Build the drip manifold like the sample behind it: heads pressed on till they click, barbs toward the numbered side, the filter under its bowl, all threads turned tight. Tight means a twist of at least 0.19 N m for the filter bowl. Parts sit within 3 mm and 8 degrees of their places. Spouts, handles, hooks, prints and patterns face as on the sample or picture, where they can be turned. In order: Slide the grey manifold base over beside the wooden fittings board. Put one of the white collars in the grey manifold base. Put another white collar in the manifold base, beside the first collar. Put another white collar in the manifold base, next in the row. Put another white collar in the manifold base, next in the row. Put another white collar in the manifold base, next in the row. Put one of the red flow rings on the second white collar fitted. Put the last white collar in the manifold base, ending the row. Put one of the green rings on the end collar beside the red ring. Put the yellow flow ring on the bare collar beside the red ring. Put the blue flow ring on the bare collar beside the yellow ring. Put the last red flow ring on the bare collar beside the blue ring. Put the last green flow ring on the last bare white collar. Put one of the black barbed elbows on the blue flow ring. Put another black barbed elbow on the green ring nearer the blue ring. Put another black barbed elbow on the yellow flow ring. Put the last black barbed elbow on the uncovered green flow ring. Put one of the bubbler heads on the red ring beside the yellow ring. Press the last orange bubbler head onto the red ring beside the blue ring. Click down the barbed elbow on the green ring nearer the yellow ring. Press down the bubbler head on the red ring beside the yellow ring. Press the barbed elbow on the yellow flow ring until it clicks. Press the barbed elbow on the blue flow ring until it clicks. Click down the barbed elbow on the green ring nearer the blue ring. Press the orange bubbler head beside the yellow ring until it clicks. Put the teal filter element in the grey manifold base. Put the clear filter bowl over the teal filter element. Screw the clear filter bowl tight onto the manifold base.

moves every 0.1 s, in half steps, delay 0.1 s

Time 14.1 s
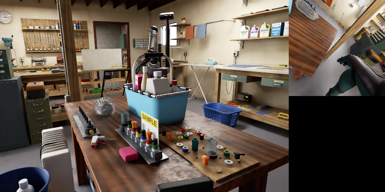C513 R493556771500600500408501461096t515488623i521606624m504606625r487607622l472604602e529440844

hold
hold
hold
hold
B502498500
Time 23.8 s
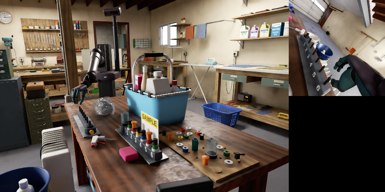C513 R387582569486593465466463414030t515524624i524569625m506569625r490540566l479539560e394501690

R509542511500498500500
R503538502
R499528497
R497522498
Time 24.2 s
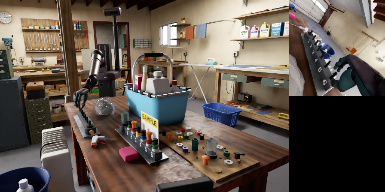C513 R389589570487593465467463413030t515524624i524569625m506569625r490540566l479539560e396505690

R497510498
hold
hold
hold
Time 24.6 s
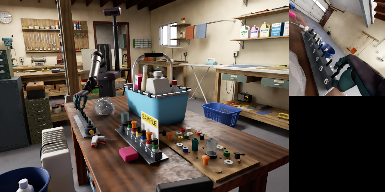C513 R388591570487593465467463413030t515524624i524569625m506569625r490540566l479539560e396508689

R496500502498498499500t500505500i500496500m500495500
R497502501498496499500
Rt500505500i500496500m500495500
Rt500504500i500496500m500495500
Rt500504500i500496500m500495500
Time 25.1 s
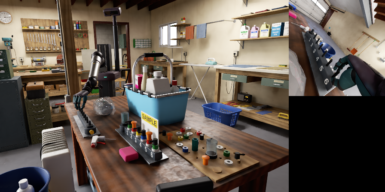C513 R388592569488593465468463413021t515529624i524565625m506564625r490540566l479539560e396508689

R498498503t500504500i500496500m500495500
Rt500504500i500496500m500495500
Rt500504500i500496500m500495500
Rt499499500i500496500m500495500
